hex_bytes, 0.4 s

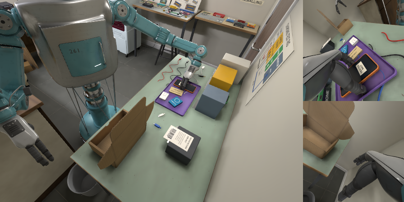R -339 492 205, 0 100 0, 74 0 -67, 96, tips 15 -12 123, 21 106 124, 4 106 125. L 266 625 718, 0 100 0, 53 0 85, 77, tips 15 0 125, 22 -93 126, 4 -93 125. Base. Camera 644, 5 74 67, 100 -7 0

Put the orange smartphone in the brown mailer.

8008008008008008000008008008008008008008008008008007FA80F80080080048A7FF7D980080182F7FF802845806800800800
